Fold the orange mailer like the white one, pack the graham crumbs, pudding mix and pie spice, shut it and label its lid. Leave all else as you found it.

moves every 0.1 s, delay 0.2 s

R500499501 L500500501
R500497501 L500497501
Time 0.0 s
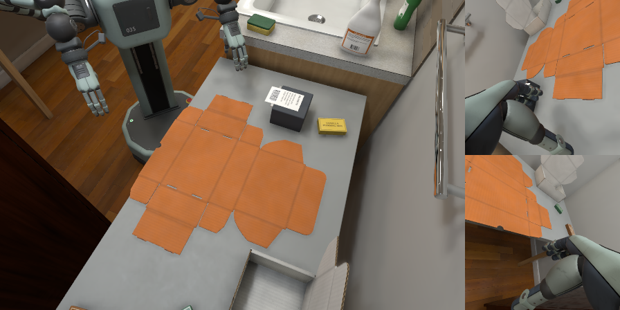C557 R405653396500600500544500410080t513490603i518589604m503590605r489590602e331593438 L501660451500600500456501590080t513510603i518411604m503411605r489410602e446573506

R500491501e501492499 L500491501e501492499
R500483502e501483499 L500483501e502483498
R500477502e501478500 L500477502e501478499
R500473502e501477501 L500474502e500478501
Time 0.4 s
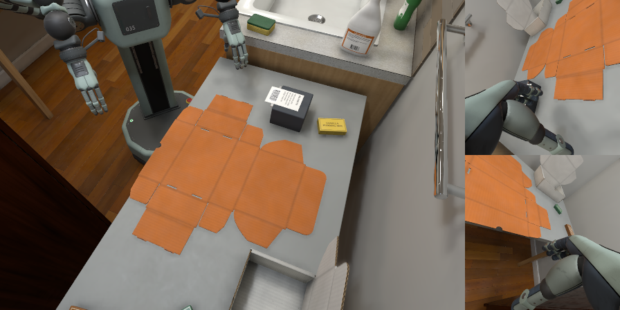C557 R405647396500600500544500410080t513490603i518589604m503590605r489590602e331589438 L501654451500600500456500590080t513510603i518411604m503411605r489410602e445569507

R501474501e501478500 L500475501e500479501
R501478501e501479500 L500478501e501480499
R500481501e501480499 L501480501e501481498
R500479501e501480499 L501479501e501480499
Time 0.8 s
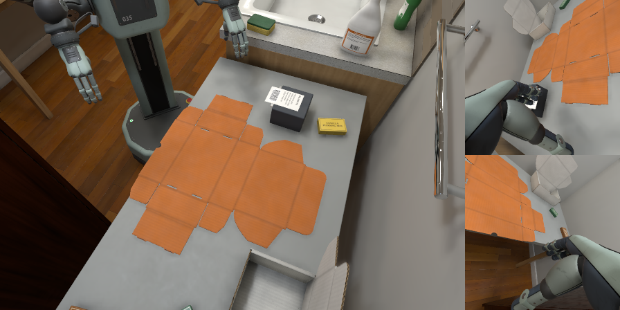C557 R405638396500600500544500410080t513490603i518589604m503590605r489590602e331579439 L501645451500600500456500590080t513510603i518411604m503411605r489410602e445559507

R500479501e501480499 L500480501e501480499
R500484501e501482498 L500485501e503481496
R500491501e501488497 L500492501e503487495
L500498501
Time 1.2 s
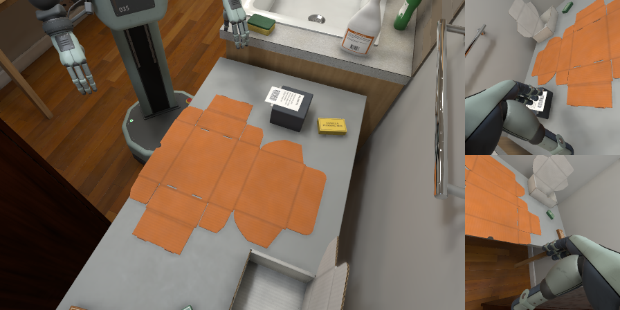C557 R405630396500600500544500410080t513490603i518589604m503590605r489590602e331570438 L501637451500600500456500590080t513510603i518411604m503411605r489410602e445551507

hold
hold
hold
R500499502
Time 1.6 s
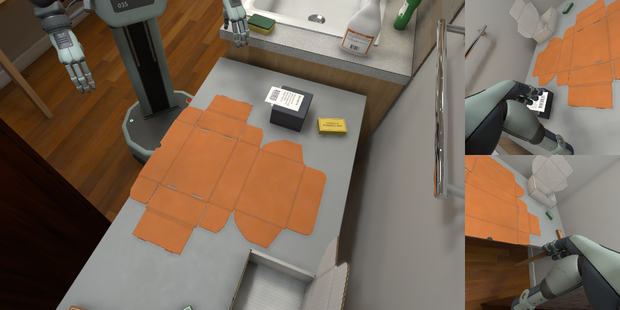C557 R405629396500600500544500410080t513490603i518589604m503590605r489590602e331569438 L501637451500600500456500590080t513510603i518411604m503411605r489410602e446549506

B501499504
B504496513
B509491526
B513487538
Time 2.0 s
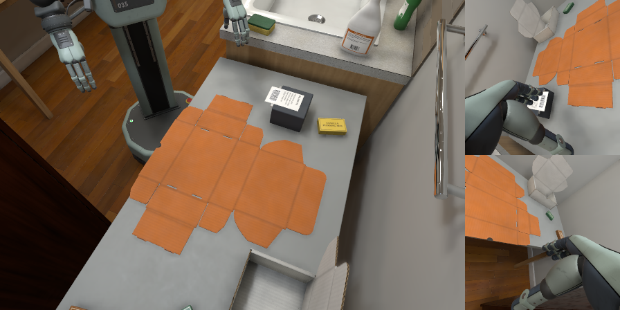C557 R407629396500600500545499411080t513490603i518589604m503590605r489590602e332570436 L502636452500600499455501589080t513510603i518411604m503411605r489410602e446549506

B516484548
B519482556
B522480564
B524478571
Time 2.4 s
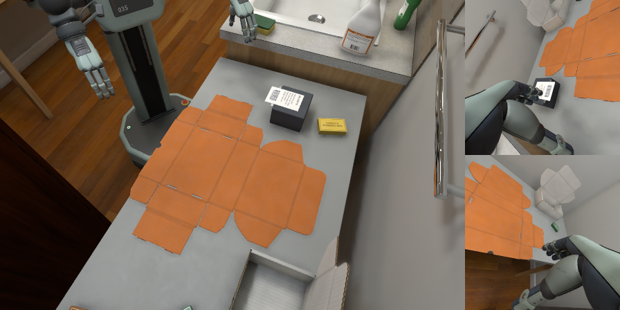C557 R425629387500600500560500420080t513490603i518589604m503590605r489590602e343570418 L510636459500600500440500580080t513510603i518411604m503411605r489410602e445549503

B525477573
B526476575
B525477573
B524478571
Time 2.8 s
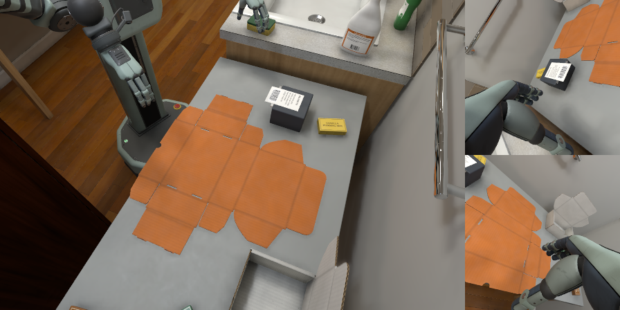C557 R449629382500600500574500433080t513490603i518589604m503590605r489590602e365570393 L517636469500600500425500567080t513510603i518411604m503411605r489410602e445549499

B523479567
B521481561
B518484551
B514486542
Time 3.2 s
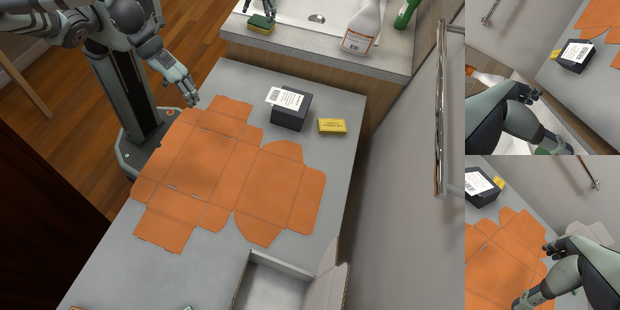C557 R474629382500600500587500450080t513490603i518589604m503590605r489590602e389569375 L523636481500600500413500550080t513510603i518411604m503411605r489410602e446549496

B510490531
B506494520
B503496508
B502492501
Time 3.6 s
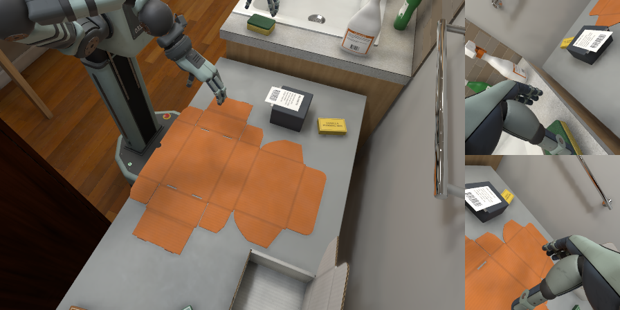C557 R486629383500600500591500459080t513490603i518589604m503590605r489590602e402569368 L525636487500600500409500541080t513510603i518411604m503411605r489410602e446549494

R499499501 B504480499
B507466500
B510456500
B512450500
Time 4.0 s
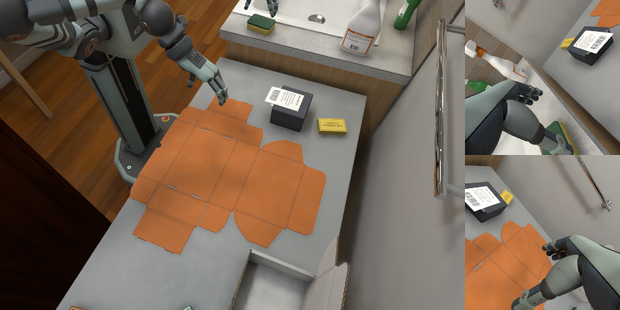C557 R484629374500600499591499459080t513490603i518589604m503590605r489590602e401569360 L523637478500600499409501541080t513510603i518411604m503411605r489410602e445549486

B513448500
B512451500
B509458500
B507469500
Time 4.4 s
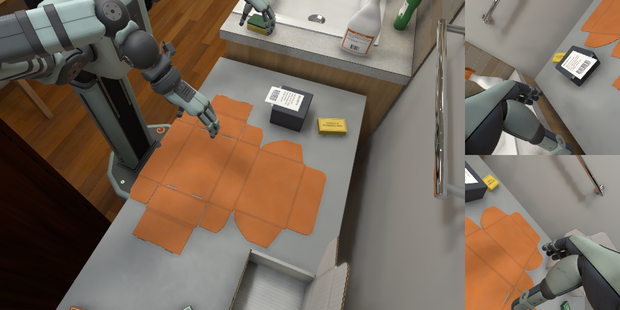C557 R479630349500600500591500459080t513490603i518589604m503590605r489590602e397569337 L518636453500600500409500541080t513510603i518411604m503411605r489410602e441549463

B504482500
hold
hold
hold
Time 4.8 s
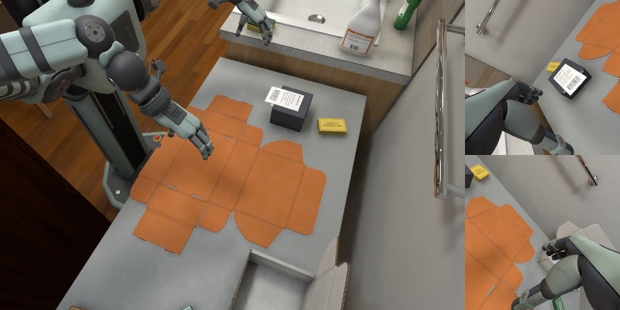C557 R478629343500600500591500459080t513490603i518589604m503590605r489590602e395569328 L517636447501600500409500541080t513510603i518411604m503411605r489410602e439549454

hold
hold
hold
hold
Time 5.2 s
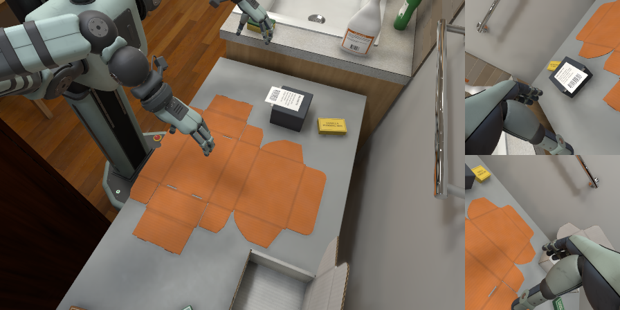C557 R478629344500600500591500459080t513490603i518589604m503590605r489590602e395569328 L517636447501600500409500541080t513510603i518411604m503411605r489410602e439549454

hold
hold
hold
R503520509500505500500
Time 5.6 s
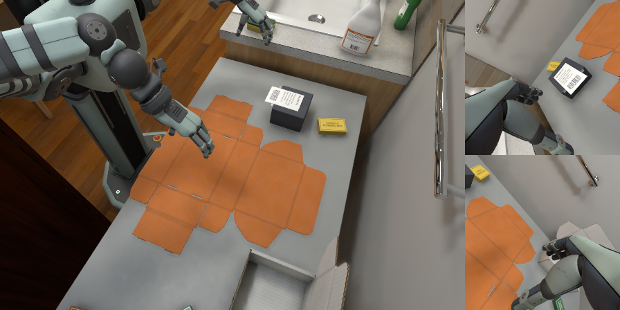C557 R478629344500600500591500459080t513490603i518589604m503590605r489590602e395569328 L517636448500600500409500541080t513510603i518411604m503411605r489410602e439549454

R507541516500510500500
R509548520499512500500
R509548521499512499500
R508547520499511499500
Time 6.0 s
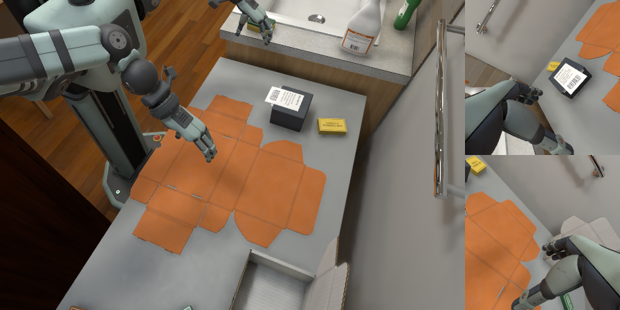C557 R481646350500600499584499446080t513490603i518589604m503590605r489590602e407569332 L517636447500600500409500541080t513510603i518411604m503411605r489410602e439549454

R507547519500512499500e553516521
R508546518500512499500
R508547518500511499500
R506549514499508499500
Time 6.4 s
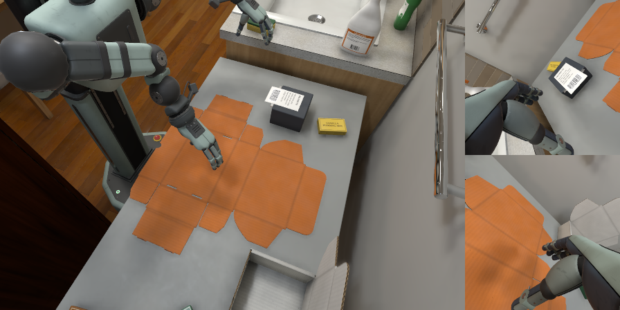C557 R485665358501600499575499434080t513490603i518589604m503590605r489590602e430575342 L517636448501600500409501541080t513510603i518411604m503411605r489410602e439549454

R503547510499505499500
R501533504500503500500
R499518501
R498511500
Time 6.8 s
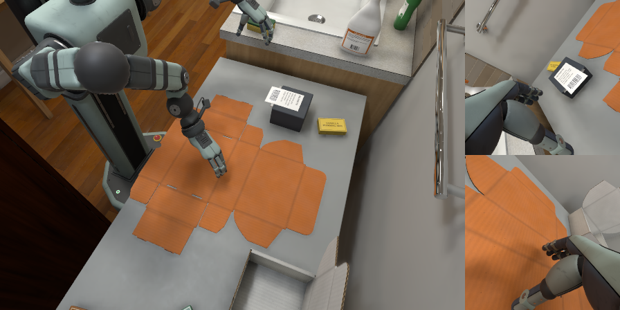C557 R487685362501600498569498427080t513490603i518589604m503590605r489590602e444587350 L517637448500600500409500541080t513510603i518411604m503411605r489410602e439549454

R499510500
R499506500
hold
hold
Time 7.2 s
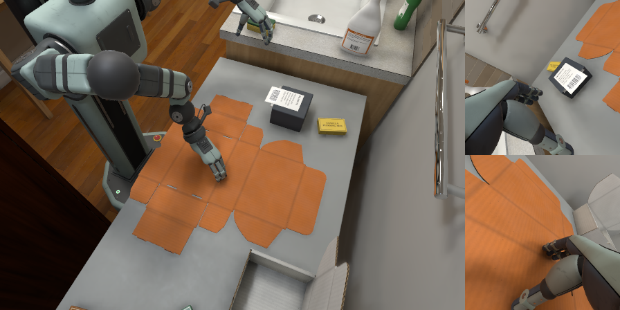C557 R487689362501600498569498427080t513490603i518589604m503590605r489590602e446590351 L517636448500600500409500541080t513510603i518411604m503411605r489410602e439549454

R499500500
hold
R499502500e500505496
hold
R499502501
hold
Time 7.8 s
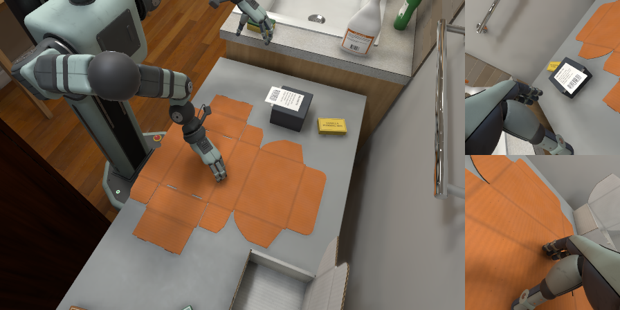C557 R487689362501600498569497427080t513489603i518589604m503590605r489590602e446591350 L517636448500600500409500541080t513510603i518411604m503411605r489410602e439549454

hold
R497502504
R495502508
R494502510
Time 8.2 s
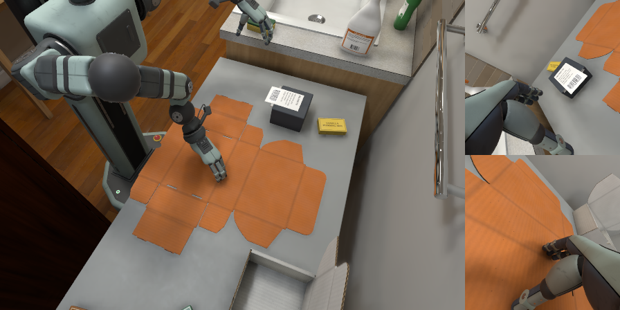C557 R486689363502600498569497427080t512490603i518589604m503591605r489590602e447591351 L517636448500600500409500541080t513510603i518411604m503411605r489410602e439549454

R494502511
R494502512m501497501
R494502511501499500500t502498499
R496502507m501496501
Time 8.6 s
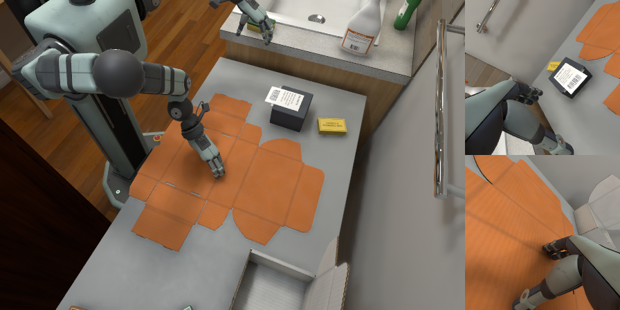C557 R485689366501600498569497427080t512491604i518589604m503592605r489590602e448590354 L517636448500600500409500541080t513510603i518411604m503411605r489410602e439549454

Rt502497499
R498502502500500500500m500495501
hold
Rm500494502
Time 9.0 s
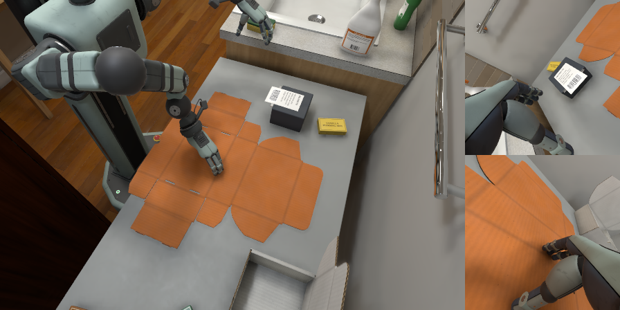C557 R484689368502600498569497428080t513489603i518589604m503592605r489590602e449590355 L517636448500600500409500541080t513510603i518411604m503411605r489410602e439549454

R498502502
R497502504
R495502506m500494501e502498507
R494502507m500493501e503496512
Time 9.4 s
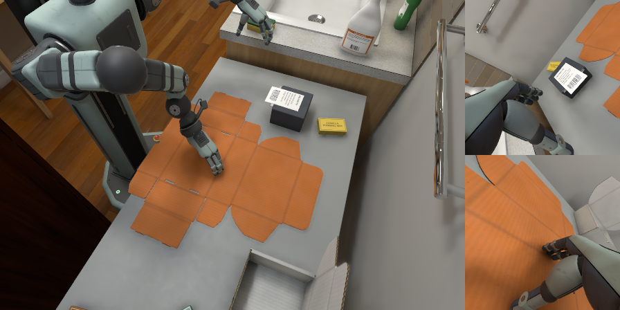C557 R484689368502600498569497428080t513489603i518589604m503591605r489590602e449590355 L517636448500600500409500541080t513510603i518411604m503411605r489410602e439549454

R494502507e503497511
Rt500500499e502500505
R497501502
R498496501t500501500
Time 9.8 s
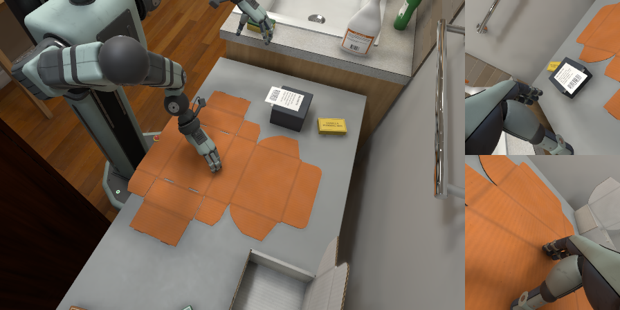C557 R482689370502600497569497428080t513489603i518589604m503590605r489590602e450588360 L517636448500600500409501541080t513510603i518411604m503411605r489410602e439549454

R498490500t501502501m501495501
R496484494501503501500t500501501m500501500
R493481486502506501500t499500501m500504499
R490479476502510501500t499499500m500504499
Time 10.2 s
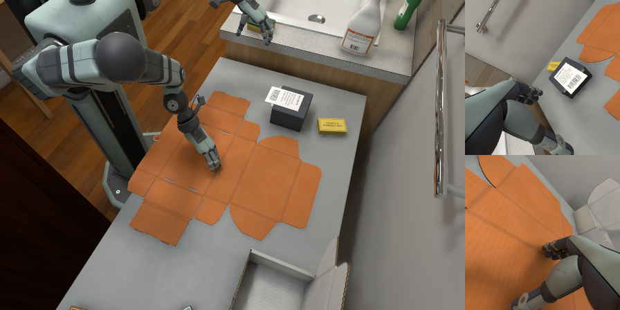C557 R482685369501600499568498426080t514490603i518589604m504585606r489590602e447585358 L517636448500600500409500541080t513510603i518411604m503411605r489410602e439549454

R487477467503513502500m500503499
R486477464503514502500
R486479467503513502500
R491487481502508502500
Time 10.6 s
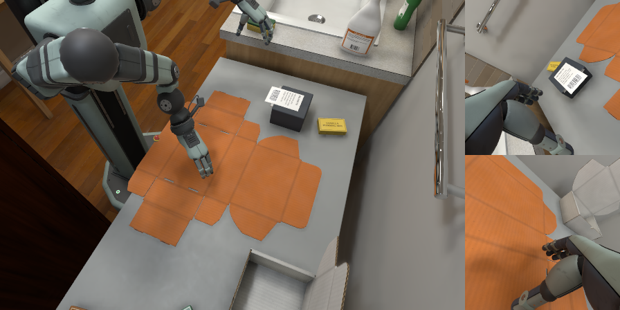C557 R477675356499600503553503415080t513490603i518589604m504590605r489590602e436577347 L517636448500600500409500541080t513510603i518411604m503411605r489410602e439549454

R497495495500503501500
hold
hold
hold
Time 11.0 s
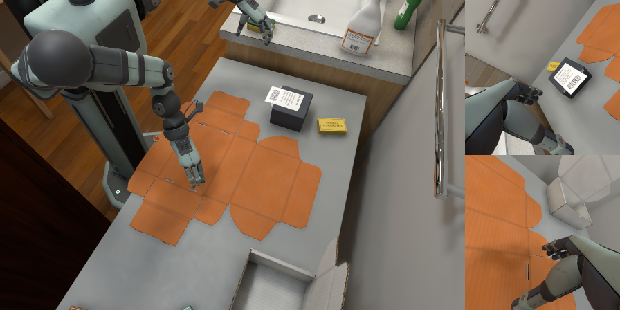C557 R475672351497600505547505412080t513490603i518589604m504590605r489590602e432575344 L517636448500600500409500541080t513510603i518411604m503411605r489410602e439549454

hold
hold
R498499500
hold
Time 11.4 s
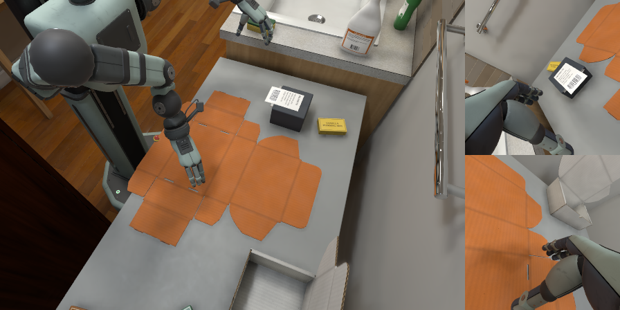C557 R475672351497600504547505412080t513490603i518589604m504590605r489590602e432575344 L517636448500600500409500541080t513510603i518411604m503411605r489410602e439549454

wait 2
Lm500501500
Li498500500m500513500r500507501
Li497500500m500540488r500532497
Li496500500m501546471r501553476
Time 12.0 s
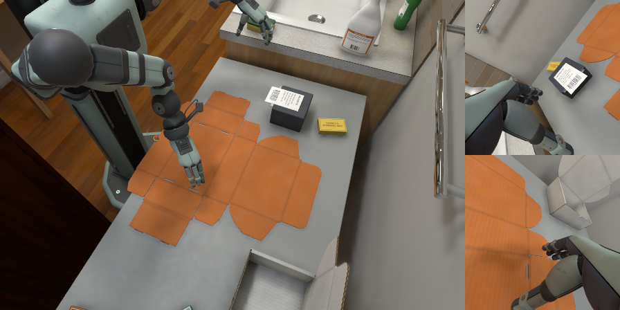C557 R474672351497600504547505412080t513490603i518589604m504590605r489590602e432575344 L517636448500600500409500541080t513510603i517411604m503419605r489415603e439549454

Li497500500m502535461r502546460
Lm502515469r501523459
hold
Lr501499491
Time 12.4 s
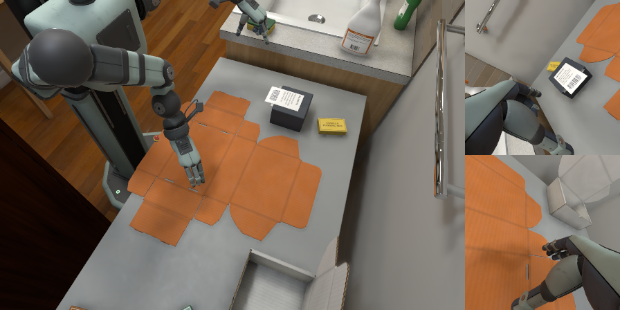C557 R474672351497600504547505412080t513490603i518589604m504590605r489590602e432575344 L517636448500600500409500541061t513510603i513411604m505462568r491467566e439549454

Lr501499497
Rm500499500 Lr500500498
Ri499500500m500487500r500493501
Ri497500500m500460488r500468497
Ri496500500m501454471r501447475
